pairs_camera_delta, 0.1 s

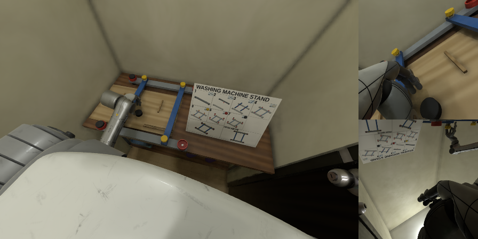R 281 406 368, 49 -67 -55, -60 -72 35, 104, tips 9 -10 133, 25 112 135, 7 113 135, -11 113 131. L -273 -70 804, 0 53 85, -16 84 -52, 58, tips 13 -14 134, 26 -88 135, 7 -88 135, -11 -44 71. Base. Camera 718, 0 -53 -85

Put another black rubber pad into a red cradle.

R: position x=+0 y=+0 z=+0 thumb thumb_x=+0 thumb_y=+0 thumb_z=+0 index index_x=+0 index_y=+0 index_z=+0 middle middle_x=+0 middle_y=+0 middle_z=+0 ring ring_x=+0 ring_y=+0 ring_z=+0 | L: position x=-1 y=+11 z=+20 grip=+1 thumb thumb_x=+0 thumb_y=+0 thumb_z=+0 index index_x=+0 index_y=+0 index_z=+0 middle middle_x=+0 middle_y=-1 middle_z=+0 ring ring_x=+0 ring_y=+0 ring_z=+0
